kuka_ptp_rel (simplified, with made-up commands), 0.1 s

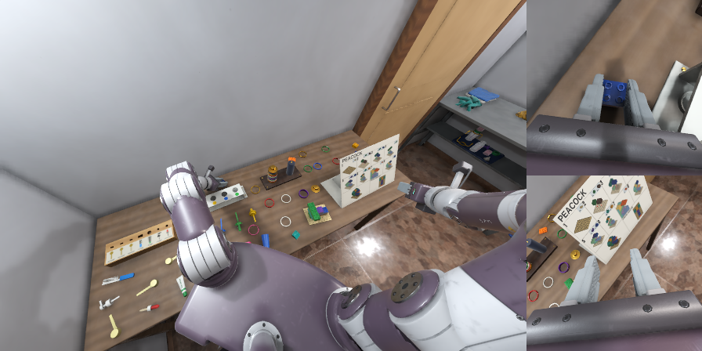R joints 30 5 8 129 97 21 60, 462 -324 419, 71 1 -70, 1 -100 0, 43. L joints 49 77 31 47 83 43 35, 497 461 23, 66 -27 -70, -39 -92 -1, 30. Torso joints 817. Base. Camera 12 26 904, 56 20 -80, 34 -94 0

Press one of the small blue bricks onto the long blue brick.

R: PTP_REL {A1 -0.01, A2 -0.02, A3 -0.03, A4 0.02, A5 -0.04, A6 -0.01, A7 0.06}
L: PTP_REL {A1 0.09, A2 -4.32, A3 1.87, A4 3.01, A5 0.54, A6 -0.02, A7 -0.83}
L: GRIP(0.2)
